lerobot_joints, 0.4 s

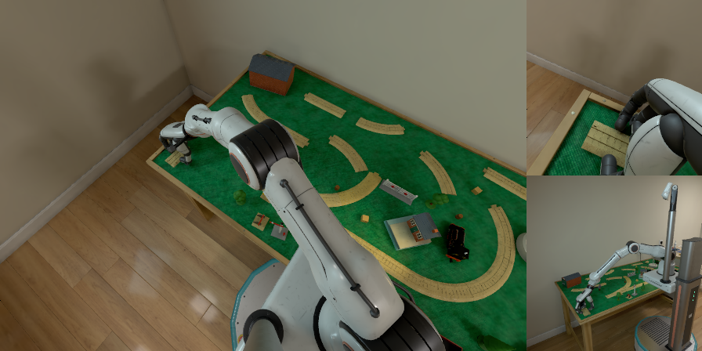R joints -70 68 63 -115 -30 128, 215 778 747, -24 2 -97, 5 100 0, 27, tips 24 32 155, 24 98 157, 9 62 91, -14 58 81, -31 59 73. Torso joints 550. Base. Head 35 63. Camera -8 197 1596, 37 26 -89, 58 -82 0
{"j1.pos": -70.1, "j2.pos": 67.9, "j3.pos": 63.3, "j4.pos": -115.3, "j5.pos": -29.5, "j6.pos": 127.6, "grip.pos": 20, "thumb_x.pos": 23.9, "thumb_y.pos": 32.1, "thumb_z.pos": 155.5, "index_x.pos": 24.1, "index_y.pos": 98.1, "index_z.pos": 157.0, "middle_x.pos": 9.1, "middle_y.pos": 62.0, "middle_z.pos": 91.0, "ring_x.pos": -14.1, "ring_y.pos": 58.1, "ring_z.pos": 80.7, "little_x.pos": -30.7, "little_y.pos": 58.6, "little_z.pos": 73.4, "t1.pos": 550.3, "forward.pos": 0.0, "left.pos": 0.0, "turn_left.pos": 0.0, "pan.pos": 35.1, "tilt.pos": 63.0}

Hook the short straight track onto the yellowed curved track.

{"j1.pos": -69.5, "j2.pos": 64.6, "j3.pos": 66.4, "j4.pos": -115.2, "j5.pos": -30.1, "j6.pos": 127.4, "grip.pos": 9, "thumb_x.pos": 24.1, "thumb_y.pos": 42.3, "thumb_z.pos": 152.6, "index_x.pos": 25.6, "index_y.pos": 87.7, "index_z.pos": 153.4, "middle_x.pos": 9.1, "middle_y.pos": 63.9, "middle_z.pos": 89.3, "ring_x.pos": -14.1, "ring_y.pos": 60.1, "ring_z.pos": 80.0, "little_x.pos": -30.6, "little_y.pos": 59.5, "little_z.pos": 72.6, "t1.pos": 550.7, "forward.pos": 0.0, "left.pos": 0.0, "turn_left.pos": 0.0, "pan.pos": 35.1, "tilt.pos": 63.0}
